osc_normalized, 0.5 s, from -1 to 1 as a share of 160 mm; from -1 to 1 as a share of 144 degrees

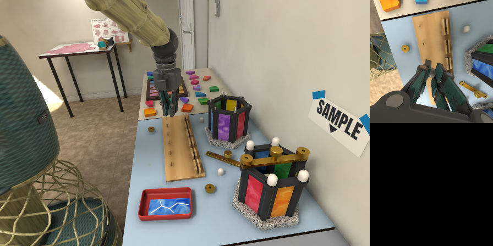R 653 -24 125, -1 0 -100, 90 -43 -1, 13. Camera 650 -689 480, 7 84 -53, 99 -11 -5

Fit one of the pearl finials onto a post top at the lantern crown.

[0.626, 0.009, 0.358, -0.002, 0.000, -0.020, 0.88]
